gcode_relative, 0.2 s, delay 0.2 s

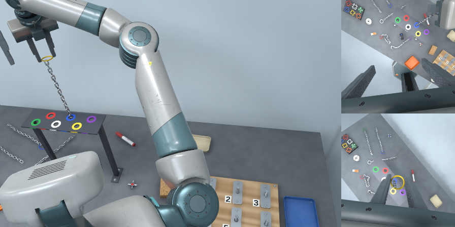R 751 -84 633, 35 1 -94, 5 -100 0, 38. L 594 77 743, 0 0 -100, 0 -100 0, 128. Base. Camera -248 -68 1199, 65 -29 -70, -48 -87 -8

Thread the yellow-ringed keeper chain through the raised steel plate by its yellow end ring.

T1 G91 G1 X-0.3 Y-0.1 Z-40.3 A0.0 B-1.6 C-0.2 S0.0
